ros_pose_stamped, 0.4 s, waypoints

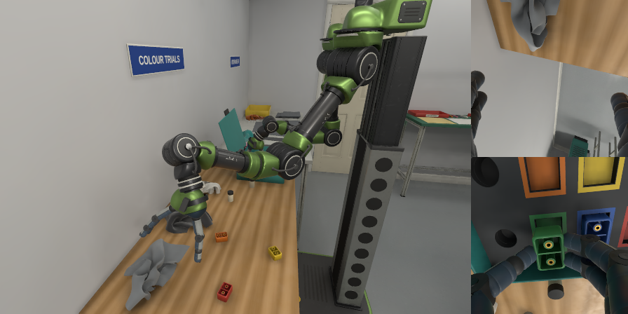R 431 -95 941, 0 13 -99, -100 -1 0, 25, tips 0 -21 145, 12 21 147, -12 21 146. L 531 686 1059, 33 34 -88, -94 6 -33, 126, tips 0 75 145, 12 -74 147, -12 -74 147. Base. Camera 270 1124 1494, 20 -90 -38, -98 -21 0
right_pose: {position: {x: 0.4306, y: -0.0950, z: 0.9408}, orientation: {x: -0.710, y: 0.702, z: 0.046, w: 0.043}}
right_gripper: {position: 0.0249}
right_thumb: {thumb_x: 0.0000, thumb_y: -0.0210, thumb_z: 0.1446}
right_index: {index_x: 0.0115, index_y: 0.0208, index_z: 0.1466}
right_middle: {middle_x: -0.0115, middle_y: 0.0212, middle_z: 0.1463}
left_pose: {position: {x: 0.5313, y: 0.6858, z: 1.0589}, orientation: {x: -0.685, y: 0.686, z: 0.004, w: 0.247}}
left_gripper: {position: 0.1261}
left_thumb: {thumb_x: 0.0000, thumb_y: 0.0752, thumb_z: 0.1454}
left_index: {index_x: 0.0115, index_y: -0.0741, index_z: 0.1465}
left_middle: {middle_x: -0.0115, middle_y: -0.0741, middle_z: 0.1465}
base: {forward: 0.0000, left: 0.0000, turn_left: 0.000}

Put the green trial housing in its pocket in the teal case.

right_pose: {position: {x: 0.4306, y: -0.0950, z: 0.9376}, orientation: {x: -0.709, y: 0.702, z: 0.045, w: 0.044}}
right_gripper: {position: 0.0103}
right_thumb: {thumb_x: 0.0000, thumb_y: -0.0099, thumb_z: 0.1414}
right_index: {index_x: 0.0115, index_y: 0.0106, index_z: 0.1431}
right_middle: {middle_x: -0.0115, middle_y: 0.0104, middle_z: 0.1433}
left_pose: {position: {x: 0.5314, y: 0.6858, z: 1.0590}, orientation: {x: -0.685, y: 0.686, z: 0.003, w: 0.247}}
base: {forward: 0.0000, left: -0.0001, turn_left: 0.000}
